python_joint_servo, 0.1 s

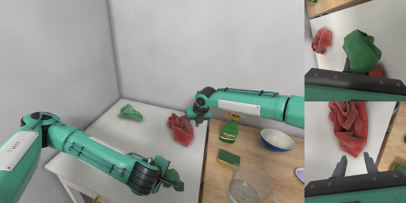R joints 99 19 -112 74 95 -59 41, 745 -65 901, 26 13 -96, 26 -96 -6, 44. L joints 78 33 -104 131 28 -76 -4, 486 41 851, 60 -24 -76, -70 30 -64, 10. Torso joints 590. Base. Head 12 32. Camera 144 19 1403, 83 18 -53, 21 -98 0
right.servo_j([1.721, 0.331, -1.953, 1.298, 1.662, -1.028, 0.708])
right.gripper.move(0.044)
left.servo_j([1.361, 0.580, -1.815, 2.288, 0.486, -1.330, -0.067])
left.gripper.move(0.010)
torso.move(0.590)
base.move(0.000, 0.000, 0.000)
head.move(0.210, 0.559)

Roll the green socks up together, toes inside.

right.servo_j([1.665, 0.229, -1.950, 1.119, 1.764, -1.162, 0.582])
left.servo_j([1.302, 0.542, -1.855, 2.301, 0.374, -1.377, 0.001])
left.gripper.move(0.008)
